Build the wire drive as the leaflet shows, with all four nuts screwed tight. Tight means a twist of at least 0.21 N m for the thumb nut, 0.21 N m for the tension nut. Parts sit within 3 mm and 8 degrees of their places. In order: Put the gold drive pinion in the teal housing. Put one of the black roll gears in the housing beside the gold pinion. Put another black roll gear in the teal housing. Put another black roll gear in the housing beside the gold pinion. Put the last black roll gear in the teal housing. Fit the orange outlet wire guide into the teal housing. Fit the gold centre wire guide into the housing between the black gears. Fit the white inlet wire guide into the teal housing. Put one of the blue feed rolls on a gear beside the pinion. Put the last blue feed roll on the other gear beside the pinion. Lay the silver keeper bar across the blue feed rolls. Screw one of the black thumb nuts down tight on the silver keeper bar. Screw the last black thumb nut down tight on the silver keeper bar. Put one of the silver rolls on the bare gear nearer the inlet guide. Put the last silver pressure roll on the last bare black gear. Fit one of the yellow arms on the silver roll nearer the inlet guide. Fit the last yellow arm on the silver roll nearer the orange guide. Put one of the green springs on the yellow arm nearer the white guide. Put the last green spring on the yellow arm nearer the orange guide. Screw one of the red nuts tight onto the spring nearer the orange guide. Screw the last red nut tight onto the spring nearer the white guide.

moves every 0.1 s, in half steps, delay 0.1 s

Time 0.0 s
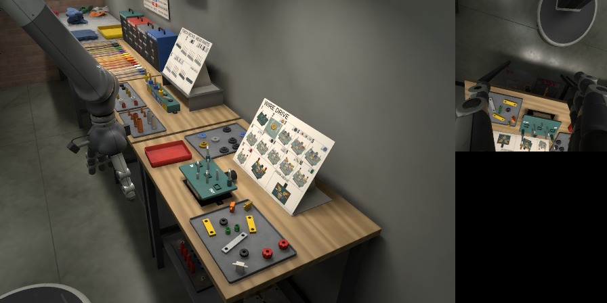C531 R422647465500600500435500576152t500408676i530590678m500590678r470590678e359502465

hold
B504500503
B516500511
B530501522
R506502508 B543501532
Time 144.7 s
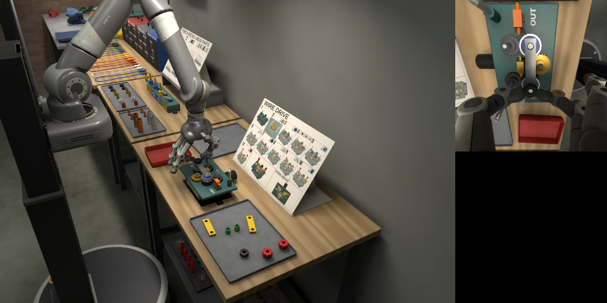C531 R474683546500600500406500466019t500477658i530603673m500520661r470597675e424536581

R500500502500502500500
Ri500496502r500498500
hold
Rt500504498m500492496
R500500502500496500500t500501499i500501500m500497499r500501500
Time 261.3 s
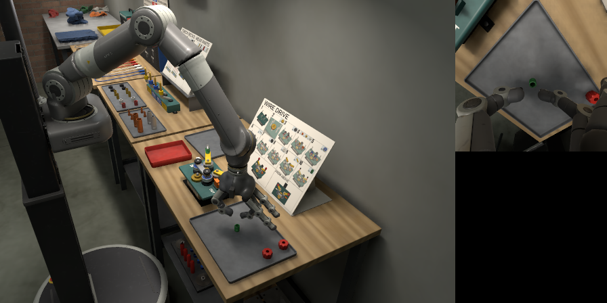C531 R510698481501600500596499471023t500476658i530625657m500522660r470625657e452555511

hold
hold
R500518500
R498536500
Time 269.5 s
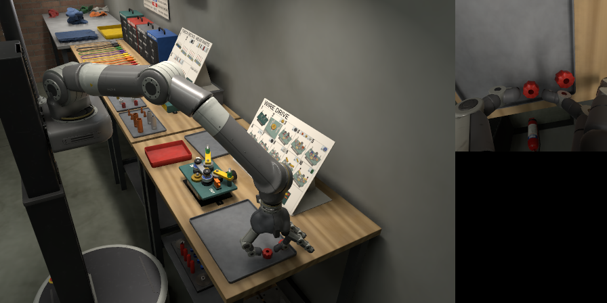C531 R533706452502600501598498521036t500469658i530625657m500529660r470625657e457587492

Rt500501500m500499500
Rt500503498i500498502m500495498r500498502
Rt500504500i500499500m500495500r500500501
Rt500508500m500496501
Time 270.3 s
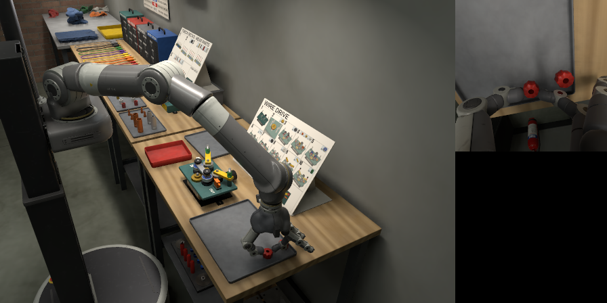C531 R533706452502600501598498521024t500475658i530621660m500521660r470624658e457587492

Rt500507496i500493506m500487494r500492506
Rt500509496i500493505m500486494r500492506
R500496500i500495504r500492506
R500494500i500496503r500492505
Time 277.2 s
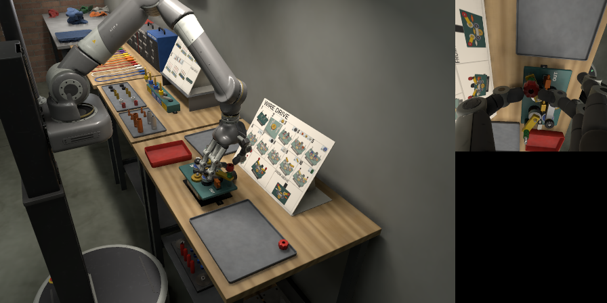C531 R504675525500600500419500442025t500474658i530595676m500523661r470595676e440541563

R498500500500392500500i500504498m500501500r500504498
R498500500500390500500i500505498m500501500r500506497
R500498500500392500500t500501500i500512494r500512494
R500500500500392500500i500518490r500518489
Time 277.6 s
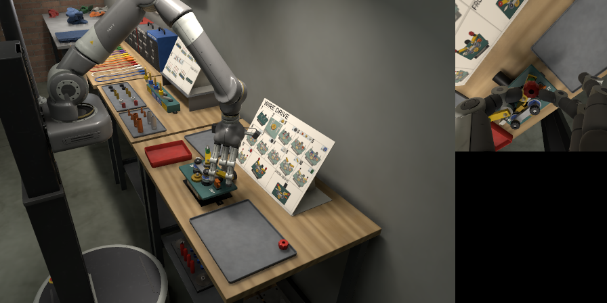C531 R504675525500600500486500401028t500473658i530599674m500524661r470599674e439537553

R500500500500392500500i500519488r500519488
R500500500502392500500i500516489r500515490
R500498500502392500500i500510492r500510492
R500500498500392500500i500506495m500499499r500505495
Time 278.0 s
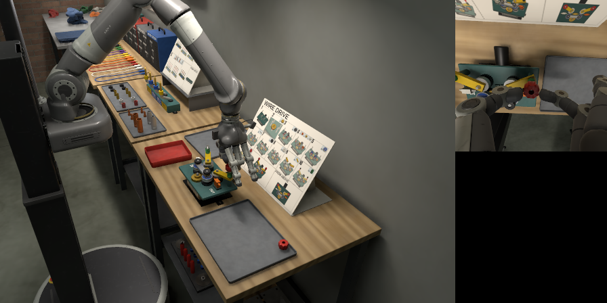C531 R504675525500600500565500424027t500474658i530620661m500524661r470620661e439534543

R500500500500392500500r500504497
R498500500500392502500
R500498500500392500500i500501499
R500500500500392500500
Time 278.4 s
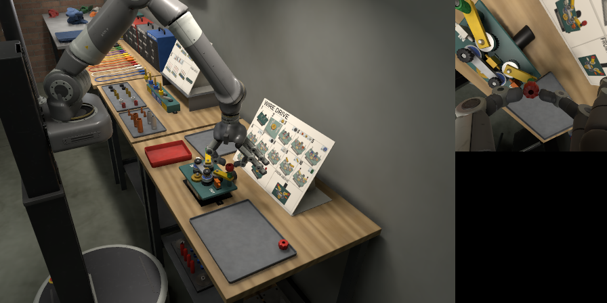C531 R504675525500600500600500498027t500474658i530624657m500524660r470625657e438533534

R498500500500392500500
R500500500500392500500
R500500500500392500500
R500500500500392502500
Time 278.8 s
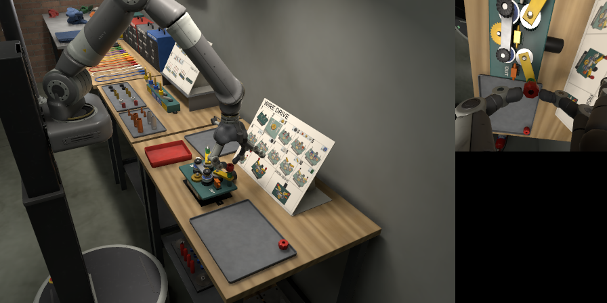C531 R504675525501600500576500565027t500474658i530625657m500524660r470625657e437533527

R500500500500394502500
R500500500500394500500
R500500500502392500500
R500500500500392500500
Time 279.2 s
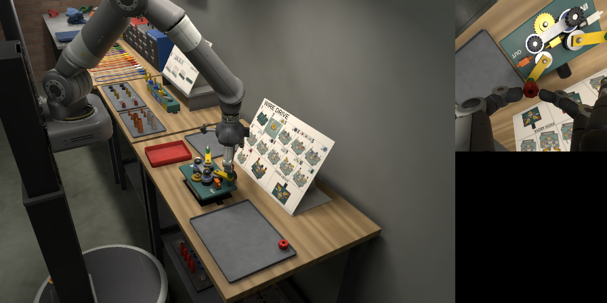C531 R504675525500600500492500600027t500474658i530625657m500524660r470625657e437535517

R500500498500392500500
R500500500500400500500
R500500500500438500500
hold
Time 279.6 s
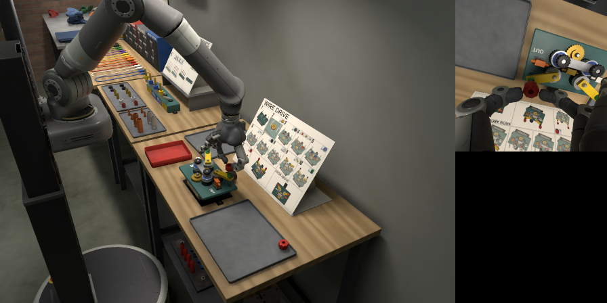C531 R504675525500600500425500566027t500474658i530625657m500524660r470625657e436536510

hold
R500500500
Rt500504499m500496500
R500500500500504500500t500502499i500499501m500497499r500499501
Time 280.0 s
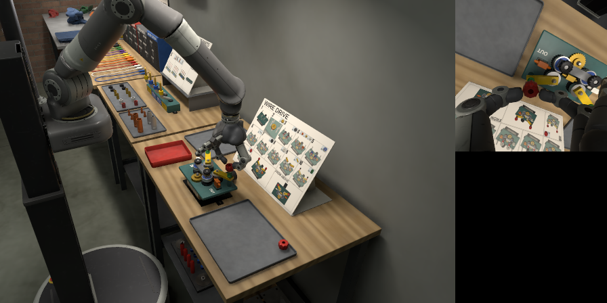C531 R504675525500600500423500563027t500474658i530625657m500524660r470625657e436536510

R500500500500508500500t500506497i500494505m500490496r500496504
R500500500500514500500t500501499i500499500m500498499r500500499
R500500500500524500500t500505497i500496503m500491496r500498502
R500500500500558500500t500509495i500493505m500484492r500496503
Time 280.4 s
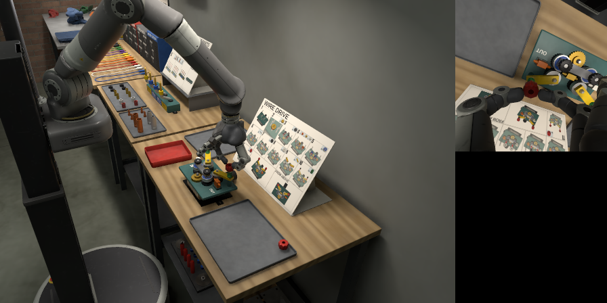C531 R504675525500600500428500570023t500476658i530621659m500522660r470621660e436536511

R500500500500592500500t500511495m500482491r500493505
R500500500500606500500i500492506r500492506
R500500500500608500500t500510495i500492505r500492506
R500500500500608500500i500492505m500483492r500492505
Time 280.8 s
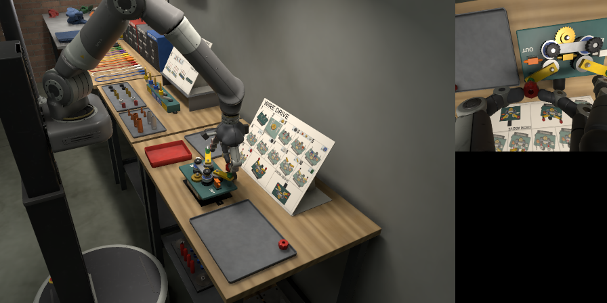C531 R504675525500600500489500599022t500476658i530613665m500522660r470614666e437534518

R500500500500608500500t500509495i500492505m500484492r500492505
R500500500500610500500t500509496i500493504m500485493r500492505
R500500500500608500500t500508496i500493504r500492505
R500500500500608500500i500493504m500486493
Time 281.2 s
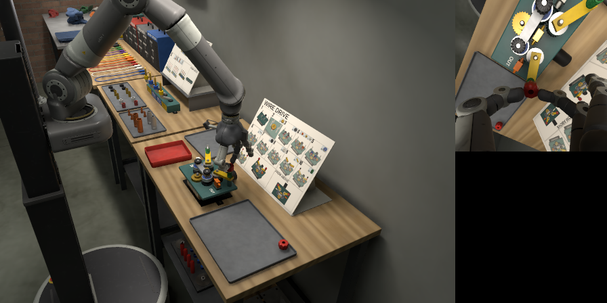C531 R504675525500600500567500574022t500476658i530604671m500521660r470604672e437533527

R500500500500608500500i500494503m500487493
R500500500500608500500t500507497i500494503m500487494e502500534
R498500500498608500500m500488494
R498500500498608500500i500497502
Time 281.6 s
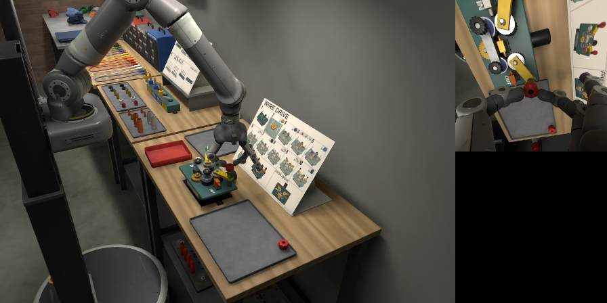C531 R504675525500600500600500500022t500476658i530597675m500521660r470600675e438533535

R498500500500608500500
R498500500500608500500
R500500500500608500500
R498500500500608500500
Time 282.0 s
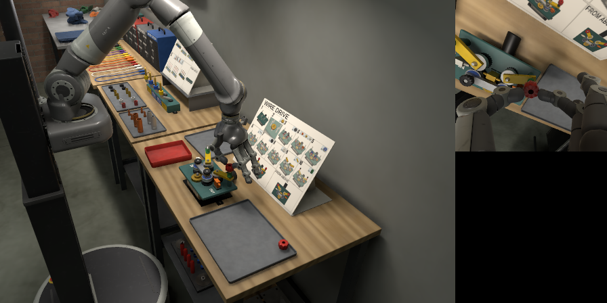C531 R504675525500600500567500425022t500476658i530595676m500521660r470600675e439535544

R498500502500608500500
R500500502498608500500
R500500502498608500500t500506497
R500500502500608500500
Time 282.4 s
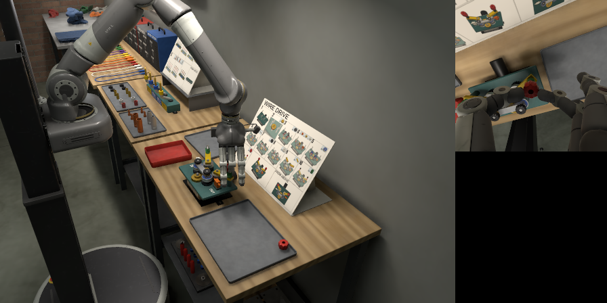C531 R504675525500600500489500401022t500476658i530595676m500522660r470600675e440538555

R500500500500608500500m500489494
R500500500500608500500
R500500502498602500500e505520542
R500500502498562500500
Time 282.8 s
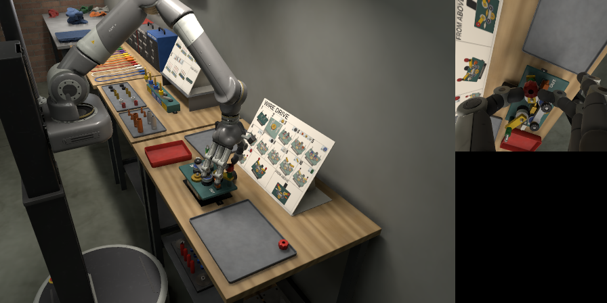C531 R504675525500600500419500441022t500476658i530595676m500522660r470600675e441542565

R500500502500520500500
hold
hold
R500500500500494500500t500503498m500494497
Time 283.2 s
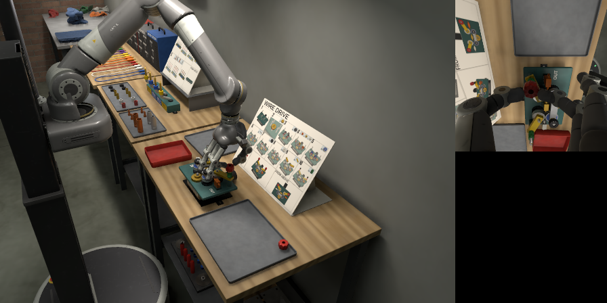C531 R504675525500600500409500458022t500476658i530595676m500522660r470600675e441542566

R500500500500490500500t500499500m500499500
R500500500500484500500t500498500m500502500
R500500502500474500500t500497500m500503500
R500500500500442500500t500498500
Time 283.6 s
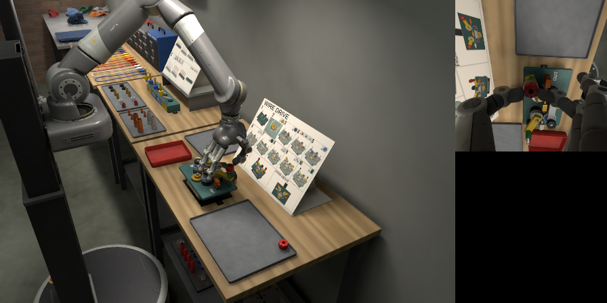C531 R504675525500600500414500449024t500475658i530595676m500522660r470600675e441541564

R500500500500408500500i500512494m500501500r500510494
R500500498500394500500i500519489r500517489
R500500500500390500500i500523486r500518487
R500498500500390500500i500516489r500513491
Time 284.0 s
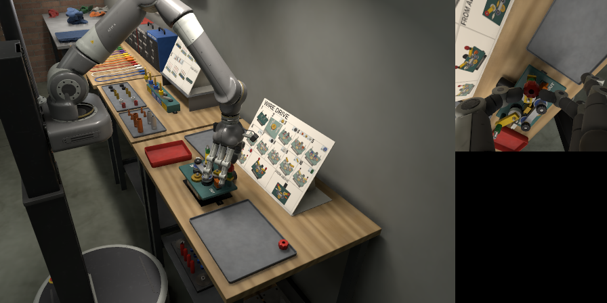C531 R504676525500600500466500406027t500474658i530608669m500524660r470611668e440537554

R500498500500392500500i500511491r500510492
R498500500500392500500i500505495
R500500500500392500500i500505496r500504497
R500500500500392502500
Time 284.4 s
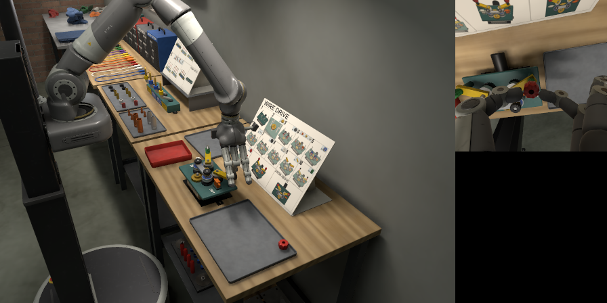C531 R504676525500600500548499412027t500474658i530618663m500524660r470623658e439534545

R500500500500392502500
R500500500502392500500i500505496r500501499
R500498498502394500500
R498498498500394500500i500502498
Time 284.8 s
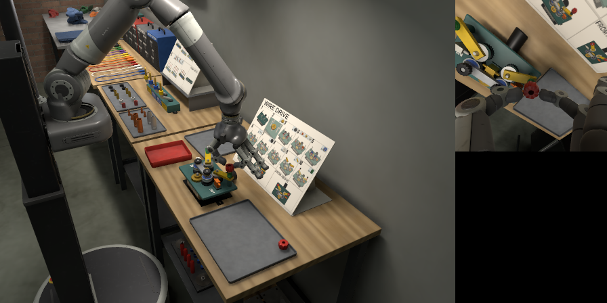C531 R504676525500600500597500477027t500474658i530623658m500524660r470623659e438533535

R500500500500392500500
R500502502500392500500
R500500500500392500500
R500500498500392500500
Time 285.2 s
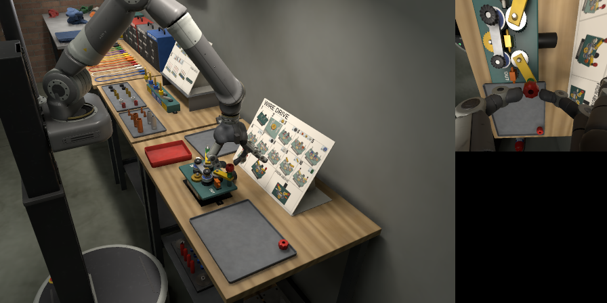C531 R504676525500600500582500557027t500474658i530625657m500524660r470623659e438533526

R500500500500392500500
R500500500500392500500
R500500500500394502500
R500500500500392502500
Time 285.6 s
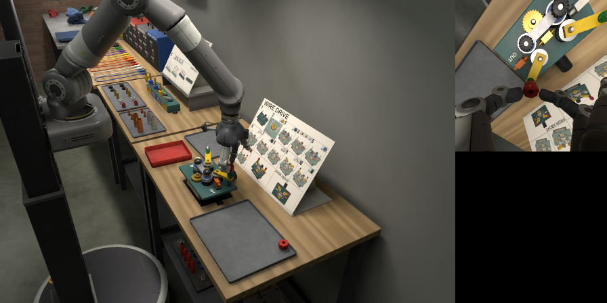C531 R504676525500600500512500599027t500474658i530625657m500524660r470623659e437534518

R500500500500392500500
R498500500500392500500
R498500500500400500500
R502500500502438500500
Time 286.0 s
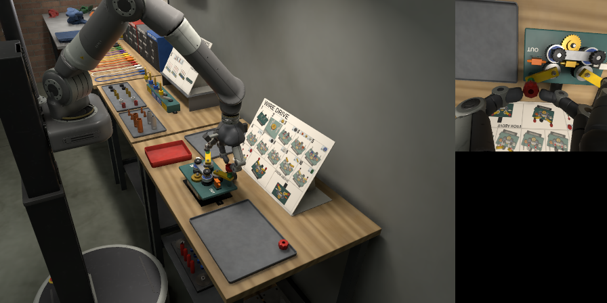C531 R504675525500600500443500582027t500474658i530625657m500524660r470623659e436536512

hold
hold
hold
R498500500500504500500t500501500m500499500
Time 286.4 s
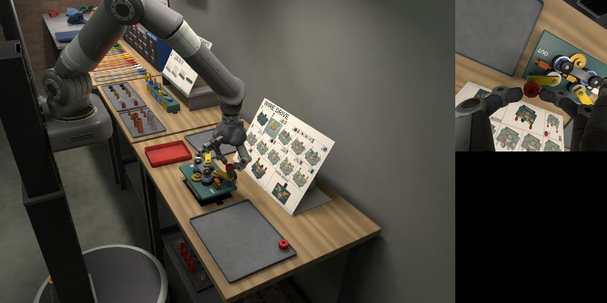C531 R504675525500600500423500563027t500474658i530625657m500524660r470623659e436537509

R498500500500508500500t500504498i500497502m500493497r500500499
R500500500500514500500t500503500i500500499m500496500r500502498
R500500500500524500500t500503499i500499501m500495498r500501499
R500500500500558500500t500508497i500496503m500487494r500499500
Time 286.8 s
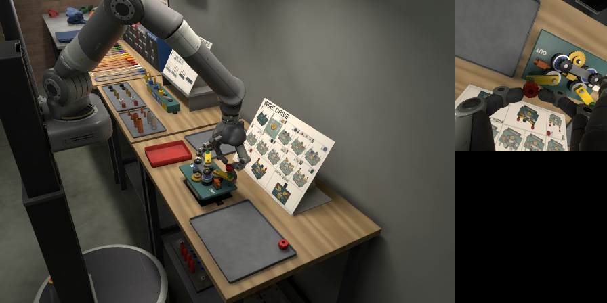C531 R504675525500600500428499570024t500475658i530623658m500522660r470621660e436536510

R500500500500592500500t500512494i500494505m500481489r500495504
R500500500498606500500t500511494i500492506m500482490r500493506
R500500500498610500500t500512494i500492506m500481490r500494504
R500500500500610500500t500511495i500492506m500482491r500496503
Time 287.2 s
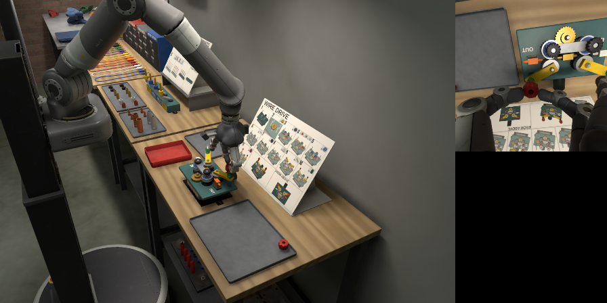C531 R504676525500600500489500599023t500475658i530617663m500522660r470613667e437534518

R500500500500608500500i500492505m500483492r500496503
R500500500500608500500t500510495i500492505m500484492r500494504
R500500500500608500500i500492505r500497502
R500500500500608500500t500509496i500492504m500485493
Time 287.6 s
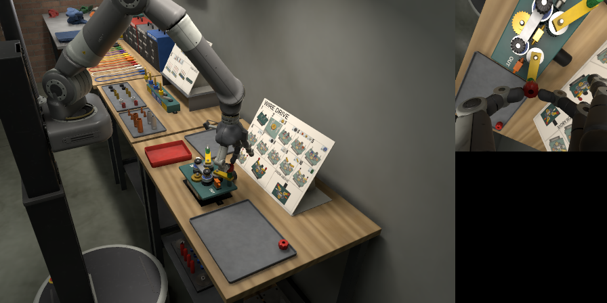C531 R504676525500600500567500574023t500476658i530607669m500522660r470607671e438533526

R500500500500608500500i500492504r500499500
R500500500500608500500i500493504m500486493r500499500
R498500500500608500500t500508496i500495503r500498501
R498500500500608500500i500496503r500496502
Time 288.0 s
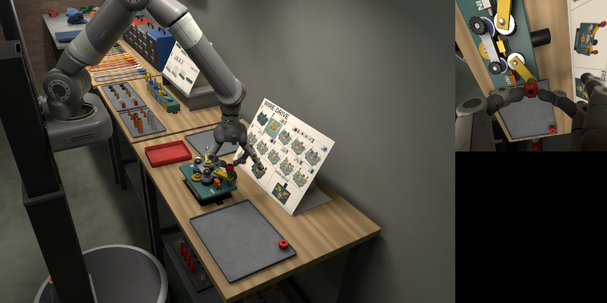C531 R504676525500600500600500500023t500476658i530598674m500522660r470605671e438533535

R498500500498608500500m500487494r500495503
R498500500498608500500i500498501
R498500500500608500500r500496502
R500500500500608500500
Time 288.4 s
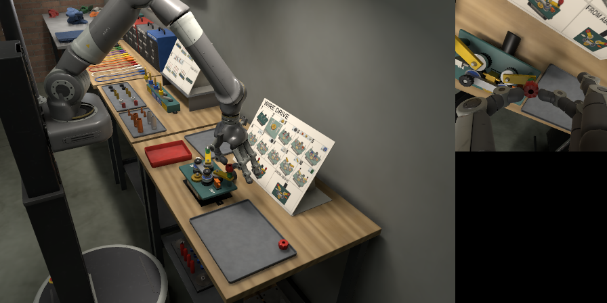C531 R504676525500600500567500425023t500476658i530595677m500522660r470601674e439535544

R500500502500608500500
R500500502500608500500
R500500502500608500500t500507496m500488494r500498500
R500502502498608500500
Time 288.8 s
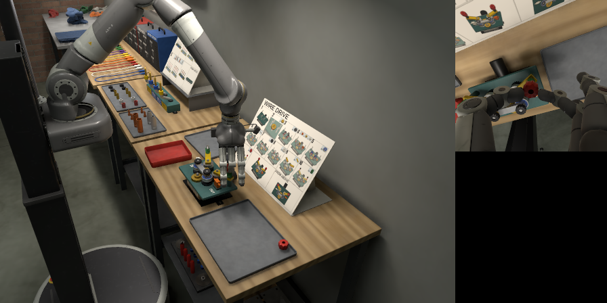C531 R504676525500600501489501401023t500476658i530594677m500522660r470598675e440537554

R500502502498608500500r500498501e503518544
R500500500500608500500r500498501
R500500500500600500500
R500500502500562500500
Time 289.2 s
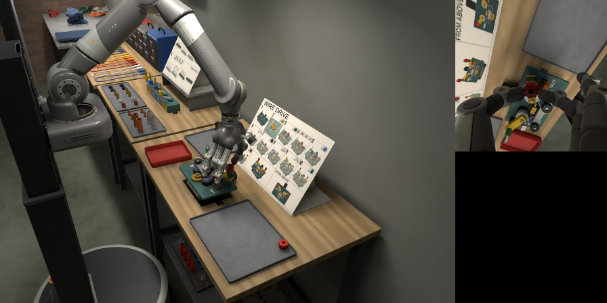C531 R504676525500600500419500441023t500476658i530594677m500522660r470596676e441542564

hold
hold
hold
R500500502500496500500t500504498m500493497
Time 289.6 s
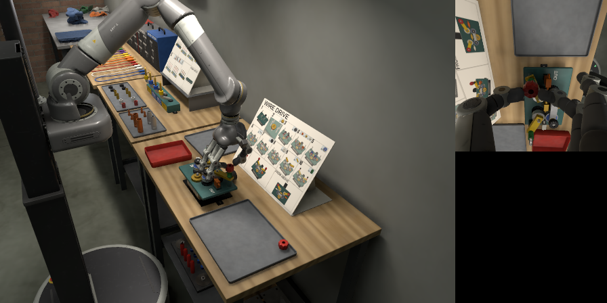C531 R504676525500600500410500457023t500476658i530594677m500522660r470595676e441542566

R500500500500492500500t500499500m500499500
R500500500500486500500t500498500m500501500
R500500500500474500500m500502500
R500500500500440500500t500498500m500502500
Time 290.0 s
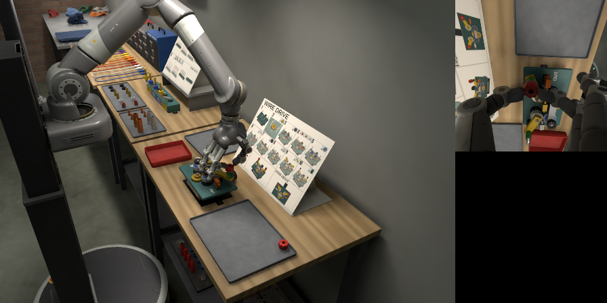C531 R504676525500600500414500450024t500475658i530594677m500522661r470595676e441542564

R500500500500408500500i500504498r500504498
R500500498500394500500i500516491r500516491
R500500500500392500500i500517491r500520489
R500500500500392500500i500516490r500520488
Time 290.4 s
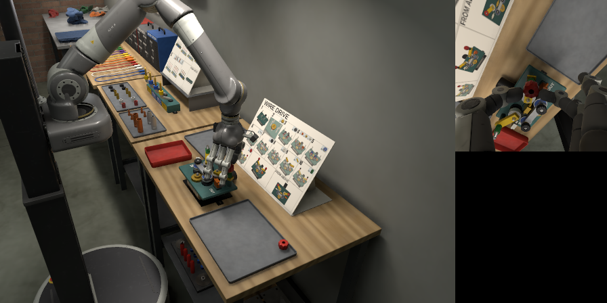C531 R504676525500600500466500406027t500474658i530603672m500524661r470604672e440538555

R500498500500392500500i500515489r500515489
R498498500500394500500i500512491
R498500500500394500500i500509493m500500499r500505496
R500500500500392500500r500505496
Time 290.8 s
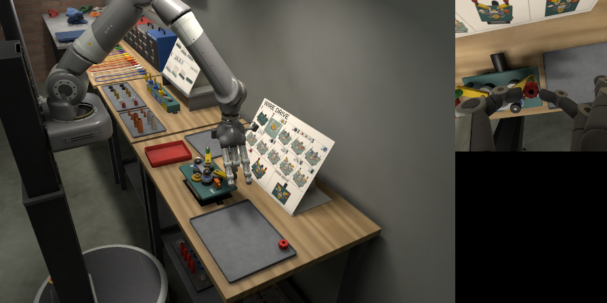C531 R504676525500600499547499412027t500473658i530622659m500524661r470620661e439534545

R500500500500392502500t500501500i500501499
R500500500500394502500i500503498
R500500500502394500500r500502498
R500498500502392500500i500502498
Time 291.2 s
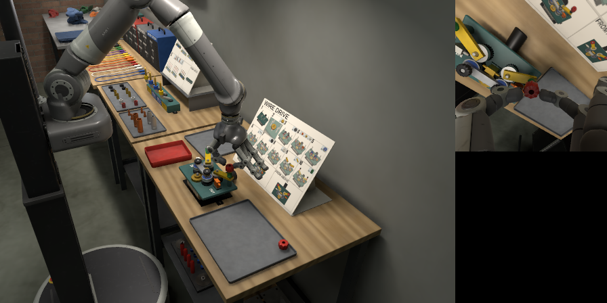C531 R504676525500600500597500475027t500474658i530623658m500524660r470623659e438533535

R500500498500392500500
R500500500500394500500
R500500500500394500500
R500500500500392500500
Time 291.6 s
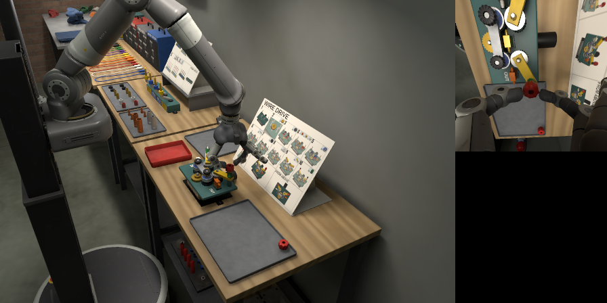C531 R504676525500600500584500555026t500474658i530625657m500524660r470623659e438533526

R498500500500392500500
R500500500500394500500
R500500500500394500500
R500500500500392500500
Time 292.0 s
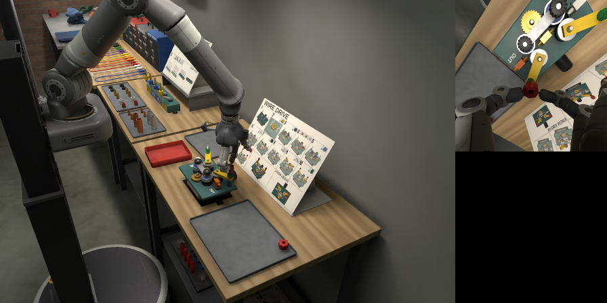C531 R504676525500600500515500599026t500474658i530625657m500524660r470623659e437534518

R500500500500392502500
R500500500500394500500
R500500500500402500500
R500500500500438500500
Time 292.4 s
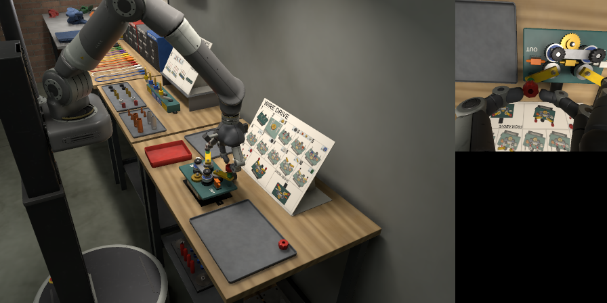C531 R504676525500600500438500578026t500474658i530625657m500524660r470623659e436536510

hold
hold
hold
R500500500500504500500t500504500m500496500r500502498
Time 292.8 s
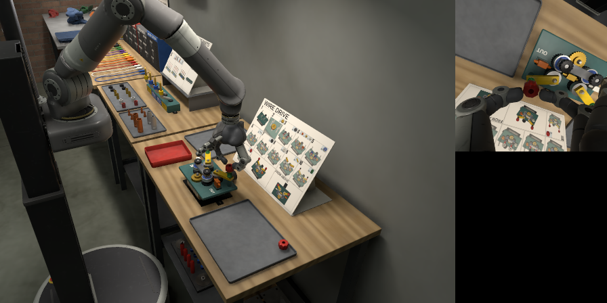C531 R504676525500600500425500566026t500474658i530625657m500524660r470623659e436537509

R500500500500508500500m500495500
R500500500500514500500t500501500m500499500
R498500500500524500500t500502498i500498502m500496497r500501499
R498500500500558500500t500507496i500493506m500489494r500498502
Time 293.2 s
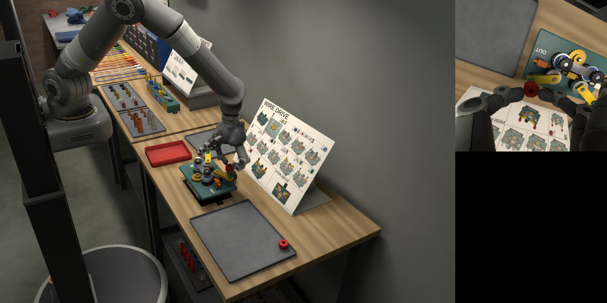C531 R504676525500600500431500572023t500476658i530625657m500522660r470622659e436536510

R500500500500592500500t500510495m500484492r500494505
R500500500500606500500t500510495i500492506r500492507
R500500500500608500500t500511494i500492506m500484492r500491506
R500500500500608500500t500511495i500492506r500493505
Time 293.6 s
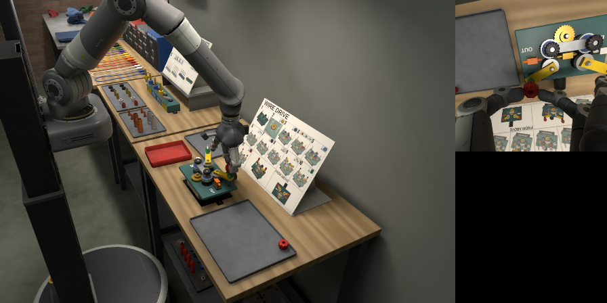C531 R504676525500600500492500600022t500476658i530617664m500522660r470614666e437534518

R500500500500608500500t500510495i500492505m500485493r500493505
R500500500500608500500i500492505r500492505
R500500500500606500500i500492505m500486493r500495503
R500500500500606500500t500509496i500492505m500486494r500499500
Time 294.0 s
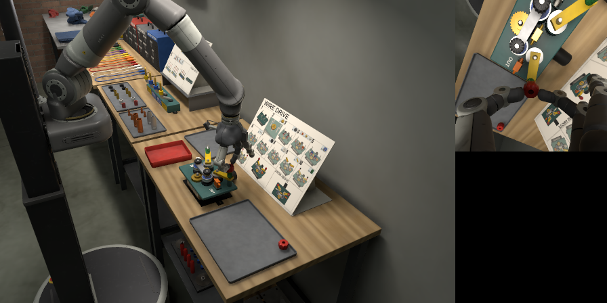C531 R504676525500600500561500579022t500476658i530608669m500522660r470607671e438534524

R500500500500608500500i500492504m500487494r500498501
R500500500500608500500r500497502
R500500500500608500500t500508496i500496502r500495502
R500500500500606500500i500496502r500497501
